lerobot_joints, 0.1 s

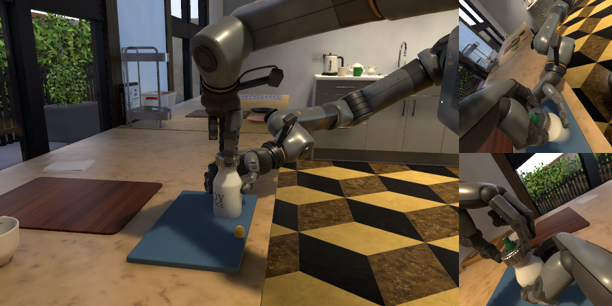R joints 55 14 -60 76 -162 23 -66, 559 282 69, 1 93 -37, 100 0 1, 51, tips 17 9 124, 26 77 125, 6 77 124, -15 74 121. L joints 82 91 -83 104 130 -55 -53, 553 285 136, 2 1 -100, -33 94 1, 39, tips 17 -16 124, 26 -72 125, 6 -72 125, -13 -42 57. Torso joints 538. Camera 332 903 313, 32 -91 -26, -94 -34 0
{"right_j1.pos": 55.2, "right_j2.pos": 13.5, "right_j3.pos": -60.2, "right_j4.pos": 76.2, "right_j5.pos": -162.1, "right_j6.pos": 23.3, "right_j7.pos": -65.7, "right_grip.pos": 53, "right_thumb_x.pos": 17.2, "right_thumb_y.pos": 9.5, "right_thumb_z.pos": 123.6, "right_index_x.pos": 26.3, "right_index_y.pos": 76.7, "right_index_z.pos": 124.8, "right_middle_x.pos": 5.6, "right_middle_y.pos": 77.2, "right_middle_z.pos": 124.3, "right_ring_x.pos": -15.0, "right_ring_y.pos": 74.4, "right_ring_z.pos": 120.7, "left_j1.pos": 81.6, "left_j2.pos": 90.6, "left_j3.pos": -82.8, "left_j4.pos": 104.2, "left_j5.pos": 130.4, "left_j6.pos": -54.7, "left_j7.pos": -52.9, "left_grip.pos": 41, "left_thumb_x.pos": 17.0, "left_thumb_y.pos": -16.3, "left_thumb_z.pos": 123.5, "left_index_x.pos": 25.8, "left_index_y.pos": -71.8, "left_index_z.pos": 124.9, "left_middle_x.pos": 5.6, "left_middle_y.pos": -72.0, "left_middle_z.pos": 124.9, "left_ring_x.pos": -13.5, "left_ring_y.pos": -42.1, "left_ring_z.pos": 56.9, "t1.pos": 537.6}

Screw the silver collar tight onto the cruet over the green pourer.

{"right_j1.pos": 55.3, "right_j2.pos": 13.6, "right_j3.pos": -60.6, "right_j4.pos": 75.7, "right_j5.pos": -161.7, "right_j6.pos": 23.2, "right_j7.pos": -65.8, "right_grip.pos": 38, "right_thumb_x.pos": 17.6, "right_thumb_y.pos": 38.7, "right_thumb_z.pos": 118.6, "right_index_x.pos": 25.3, "right_index_y.pos": 60.7, "right_index_z.pos": 121.8, "right_middle_x.pos": 5.6, "right_middle_y.pos": 69.4, "right_middle_z.pos": 122.5, "right_ring_x.pos": -15.1, "right_ring_y.pos": 70.8, "right_ring_z.pos": 120.1, "left_j1.pos": 79.3, "left_j2.pos": 81.3, "left_j3.pos": -77.9, "left_j4.pos": 90.4, "left_j5.pos": 136.6, "left_j6.pos": -74.3, "left_j7.pos": -77.2, "left_grip.pos": 26, "left_thumb_x.pos": 18.2, "left_thumb_y.pos": -33.4, "left_thumb_z.pos": 120.5, "left_index_x.pos": 24.8, "left_index_y.pos": -61.0, "left_index_z.pos": 122.8, "left_middle_x.pos": 5.6, "left_middle_y.pos": -61.1, "left_middle_z.pos": 121.7, "left_ring_x.pos": -13.2, "left_ring_y.pos": -41.3, "left_ring_z.pos": 57.3, "t1.pos": 537.3}
